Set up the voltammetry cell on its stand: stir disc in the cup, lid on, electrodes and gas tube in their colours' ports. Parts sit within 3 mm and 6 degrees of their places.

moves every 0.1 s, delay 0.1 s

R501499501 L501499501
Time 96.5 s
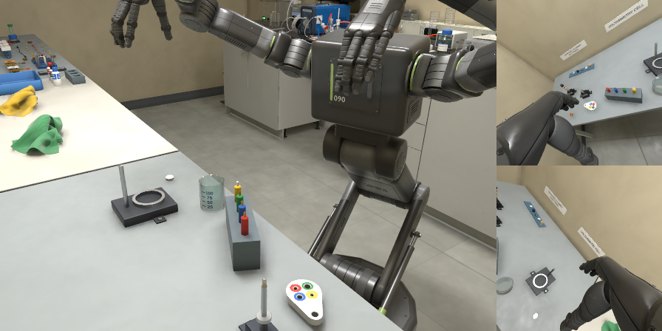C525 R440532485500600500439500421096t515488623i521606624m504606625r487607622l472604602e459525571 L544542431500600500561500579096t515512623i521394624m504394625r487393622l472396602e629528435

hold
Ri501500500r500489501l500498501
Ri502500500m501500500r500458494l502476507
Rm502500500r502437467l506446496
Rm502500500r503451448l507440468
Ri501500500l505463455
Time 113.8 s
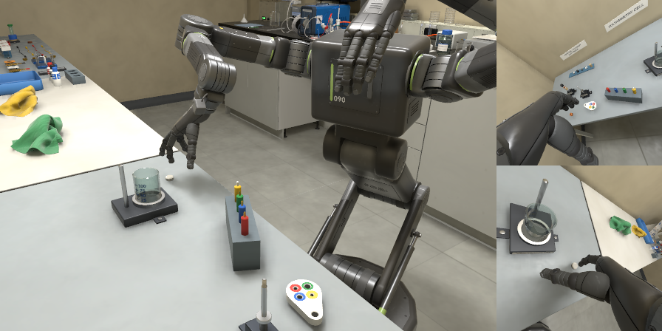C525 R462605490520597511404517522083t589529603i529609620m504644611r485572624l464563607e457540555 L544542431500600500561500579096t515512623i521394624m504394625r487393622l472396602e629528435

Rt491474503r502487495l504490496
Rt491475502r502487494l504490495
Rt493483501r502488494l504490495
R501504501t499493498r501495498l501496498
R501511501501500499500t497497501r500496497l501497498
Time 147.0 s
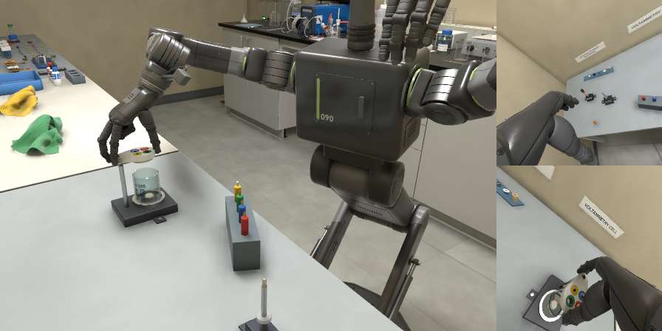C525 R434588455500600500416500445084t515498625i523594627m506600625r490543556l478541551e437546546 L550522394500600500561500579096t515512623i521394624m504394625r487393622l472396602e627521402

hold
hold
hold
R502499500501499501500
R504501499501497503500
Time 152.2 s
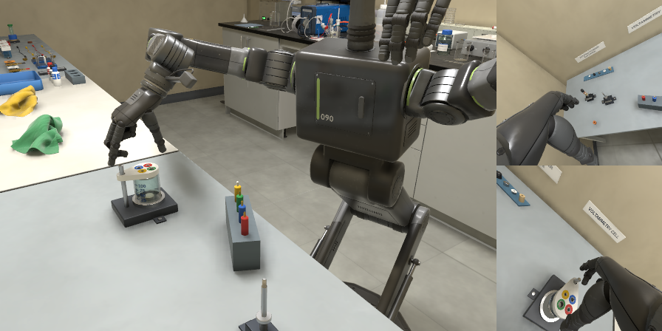C525 R435588454497600501419498441079t515488623i518605624m505560609r490540565l478540558e437547545 L550522394500600500561500579096t515512623i521394624m504394625r487393622l472396602e627521402

Rm501495485
Rm501499495
Rl500499500
hold
hold
R512498494t500508501i499490502
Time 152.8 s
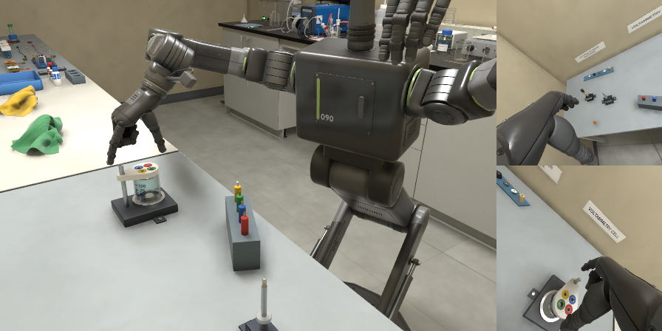C525 R435588454497600501419498441072t515488623i516606623m507544575r490540566l479539559e437547545 L550522394500600500561500579096t515512623i521394624m504394625r487393622l472396602e627521402

R524498486t500513501i499484502
R536499477500501500500t500515501i499483501
R543499473t500513500i500487500
R547499471500501500500t500513500i500488500e506487454
R547498472499501499500t500514500i500487500e510485454
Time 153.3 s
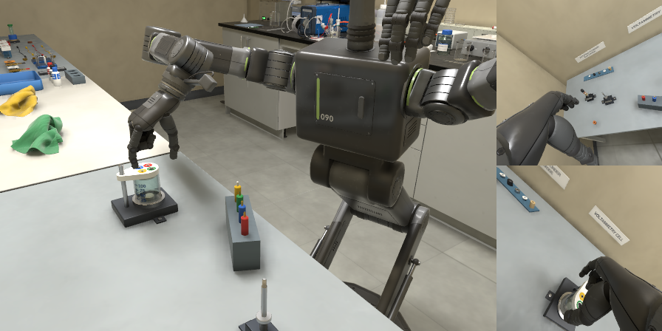C525 R448588446497600501419498442046t515504624i515586625m507544575r490540566l479539559e437544532 L550522394500600500561500579096t515512623i521394624m504394625r487393622l472396602e627521402

R546498472499502499500t500512500i500495500
R546498472t500503500i500495500
R545499472500501499500t500502500
R545500472500501499500t500498500i501500500
R546502472499501499500t501505499i501495499m500500499r500500499
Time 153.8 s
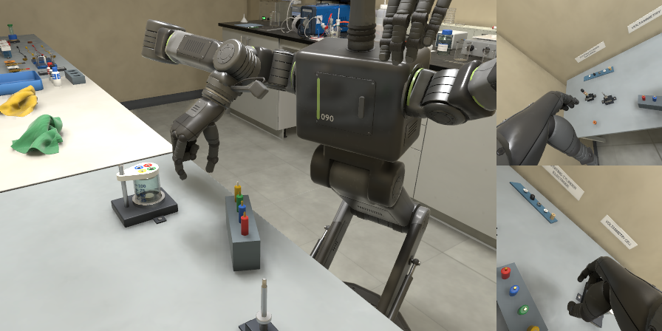C525 R475588430499600501417499444026t515518624i515574625m507544575r490540566l479539559e447537503 L550522393500600500561500579096t515512623i521394624m504394625r487393622l472396602e627521402

R543504474499502499500t500502500i500499500r499500500
R534507480t500505500i500496500
R523509487t501511498i501490498m500500497r500501498l500501498
R511506494t500499500i500501500m500500501r500501500l500501500
Rr500500501l500500501
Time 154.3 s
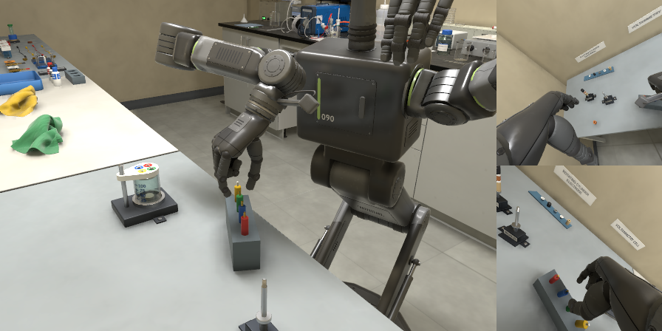C525 R492591419499600501416500446017t515524624i516568625m507544573r490540565l479539559e457538488 L550522393500600500561500579096t515512623i521394624m504394625r487393622l472396602e627521402

hold
R500499502
hold
hold
hold
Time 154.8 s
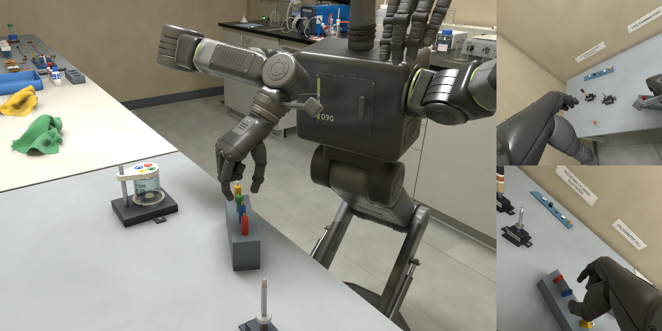C525 R493591419500600500416500446023t515520624i515573625m507544575r490540566l478539560e457538487 L550522393500600500561500579096t515512623i521394624m504394625r487393622l472396602e627521402

R499499502
hold
hold
hold
R500509501t500505500i500496500
R500518501
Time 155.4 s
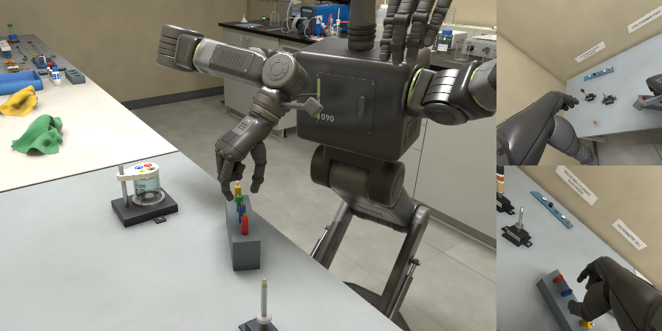C525 R493591419500600500416500446023t515520624i515573625m507544575r490540566l478539560e457538488 L550522393500600500561500579096t515512623i521394624m504394625r487393622l472396602e627521402

R500521501t500505500i500496500
R499518501t500504500i500496500
R500511501t500504500i500496500
Rt500504500i500496500
Rt500504500i500496500
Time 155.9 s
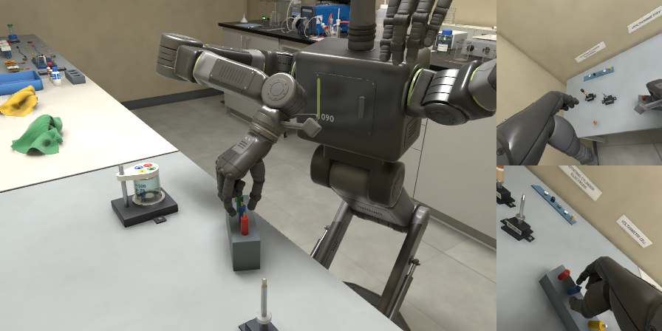C525 R493600418500600500416500446012t515528624i516566625m507544575r490540566l478539560e457543486 L550522393500600500561500579096t515512623i521394624m504394625r487393622l472396602e627521402

Rt500504500i500496500
Rt500504500i500496500
Rt500504500i500496500
Rt500504500i500495500
Rt500504500i501495500
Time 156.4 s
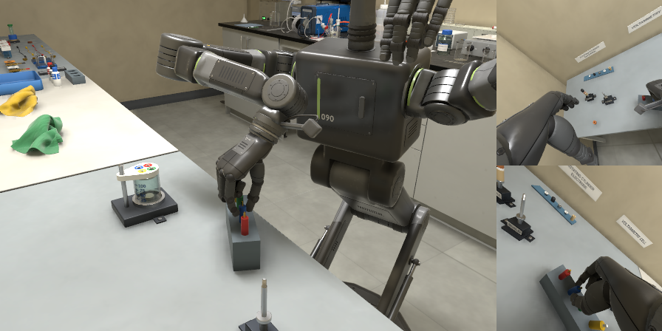C525 R493600418500600500416500446004t515533624i516561625m507544575r490540566l478539560e457543486 L550522393500600500561500579096t515512623i521394624m504394625r487393622l472396602e627521402

Rt500503499i501497499m500500499r500500499
Rt501508497i502492497m500500497r500500497l501500498
Rt501513495i502487495
Rt501513495m500500497r500500497l501500497
Rt501513496i502486495m500500497r500500497
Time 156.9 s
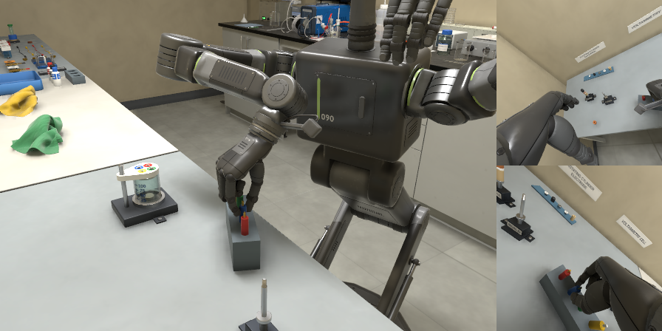C525 R493600418500600500416500446001t515535624i516559625m507544572r490540564l479539558e457543486 L550522393500600500561500579096t515512623i521394624m504394625r487393622l472396602e627521402

R500492502m500500497r500500497l501500497
R500479502m500500497r500500497
R500466502
R500458501m500500497r500501497l500500498
R493458506
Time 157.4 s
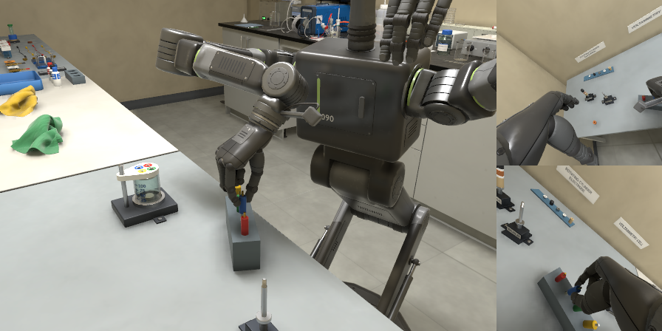C525 R493593419500600500416500446001t515535624i516558625m507544568r490540560l479539555e457539487 L550522393500600500561500579096t515512623i521394624m504394625r487393622l472396602e627521402

R482464514m500500497r500501498l500501498
R469472523
R460481530m500500497r500501499l500501499
R455487533
R454490533
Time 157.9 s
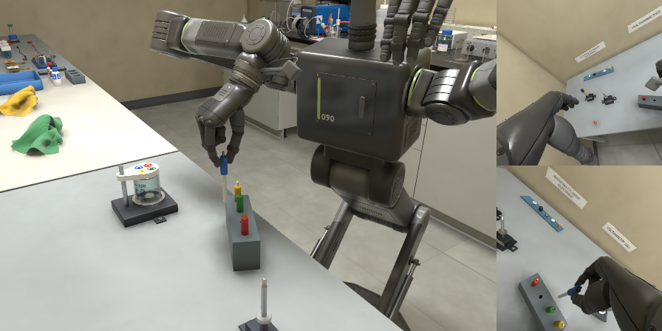C525 R481577426500600500416500446002t515535624i516558625m507544564r490541557l479540552e451532500 L550522393500600500561500579096t515512623i521394624m504394625r487393622l472396602e627521402

R455491533500500500500m500501500r499501499l500501499
R456491533
R455492533
R455492533
R455493533t502514495r500501499e493509548
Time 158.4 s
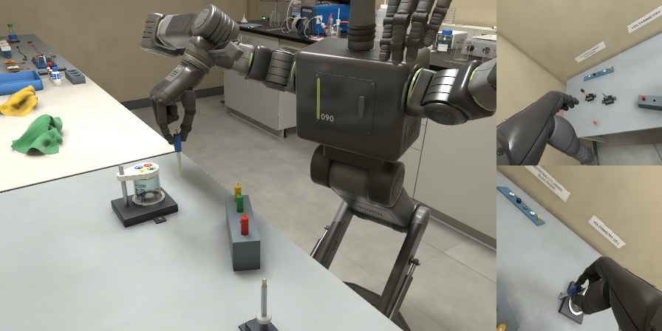C525 R457573443500600500416500445002t515535624i516558625m507545563r490542556l478541551e440536525 L550522393500600500561500579096t515512623i521394624m504394625r487393622l472396602e627521402

R455495533
R460499529
R469504522
R481505514
R493503506
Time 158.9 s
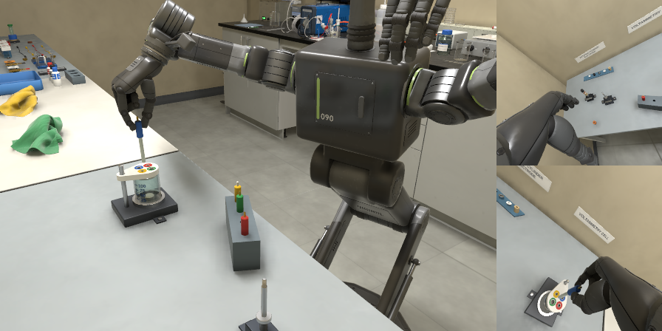C525 R436572457500600500416500446002t515535624i516558625m507545563r490543556l478541551e437542546 L550522394500600500561500579096t515512623i521394624m504394625r487393622l472396602e627521402

hold
Rt503513496
hold
hold
hold
